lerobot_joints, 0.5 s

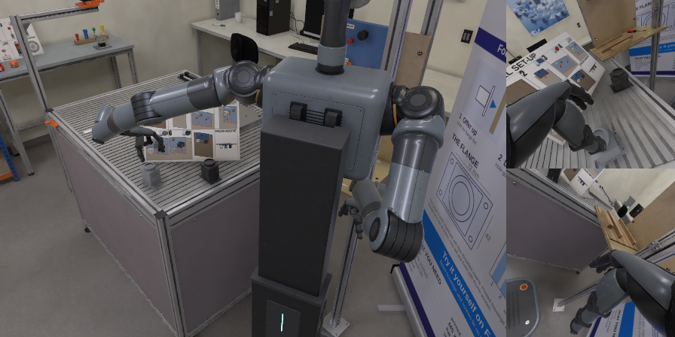R joints -59 13 -34 131 5 -41 -33, 199 -106 942, -1 -1 -100, 77 64 -1, 96, tips 17 -13 122, 29 106 123, 6 107 125, -18 107 121. L joints -41 67 6 44 -33 74 77, 160 684 1038, -3 -22 -97, -96 29 -4, 70, tips 16 -3 124, 28 -90 125, 6 -90 125, -13 -40 66. Torso joints 902. Base. Camera -827 -199 1854, 75 34 -57, 42 -91 0
{"right_j1.pos": -59.1, "right_j2.pos": 12.7, "right_j3.pos": -33.9, "right_j4.pos": 131.0, "right_j5.pos": 4.7, "right_j6.pos": -40.8, "right_j7.pos": -32.9, "right_grip.pos": 100, "right_thumb_x.pos": 16.9, "right_thumb_y.pos": -12.7, "right_thumb_z.pos": 121.9, "right_index_x.pos": 29.1, "right_index_y.pos": 106.0, "right_index_z.pos": 123.5, "right_middle_x.pos": 5.6, "right_middle_y.pos": 107.0, "right_middle_z.pos": 124.6, "right_ring_x.pos": -18.0, "right_ring_y.pos": 106.8, "right_ring_z.pos": 121.1, "left_j1.pos": -41.2, "left_j2.pos": 67.1, "left_j3.pos": 6.4, "left_j4.pos": 44.3, "left_j5.pos": -33.1, "left_j6.pos": 74.0, "left_j7.pos": 76.9, "left_grip.pos": 73, "left_thumb_x.pos": 16.4, "left_thumb_y.pos": -3.2, "left_thumb_z.pos": 123.8, "left_index_x.pos": 27.5, "left_index_y.pos": -90.1, "left_index_z.pos": 124.9, "left_middle_x.pos": 5.6, "left_middle_y.pos": -90.4, "left_middle_z.pos": 124.8, "left_ring_x.pos": -13.1, "left_ring_y.pos": -40.3, "left_ring_z.pos": 66.3, "t1.pos": 902.0, "forward.pos": 0.0, "left.pos": 0.0, "turn_left.pos": 0.0}

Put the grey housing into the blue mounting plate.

{"right_j1.pos": -59.1, "right_j2.pos": 12.7, "right_j3.pos": -33.9, "right_j4.pos": 131.0, "right_j5.pos": 4.7, "right_j6.pos": -40.9, "right_j7.pos": -32.9, "right_grip.pos": 100, "right_thumb_x.pos": 16.8, "right_thumb_y.pos": -12.7, "right_thumb_z.pos": 121.9, "right_index_x.pos": 29.1, "right_index_y.pos": 105.9, "right_index_z.pos": 123.5, "right_middle_x.pos": 5.6, "right_middle_y.pos": 107.0, "right_middle_z.pos": 124.6, "right_ring_x.pos": -18.0, "right_ring_y.pos": 106.8, "right_ring_z.pos": 121.1, "left_j1.pos": -39.3, "left_j2.pos": 67.1, "left_j3.pos": 4.0, "left_j4.pos": 40.9, "left_j5.pos": -34.2, "left_j6.pos": 72.6, "left_j7.pos": 77.1, "left_grip.pos": 73, "left_thumb_x.pos": 16.5, "left_thumb_y.pos": -3.3, "left_thumb_z.pos": 123.8, "left_index_x.pos": 27.2, "left_index_y.pos": -89.9, "left_index_z.pos": 124.9, "left_middle_x.pos": 5.6, "left_middle_y.pos": -90.2, "left_middle_z.pos": 124.8, "left_ring_x.pos": -13.3, "left_ring_y.pos": -40.3, "left_ring_z.pos": 66.4, "t1.pos": 902.0, "forward.pos": 0.0, "left.pos": 0.0, "turn_left.pos": 0.0}
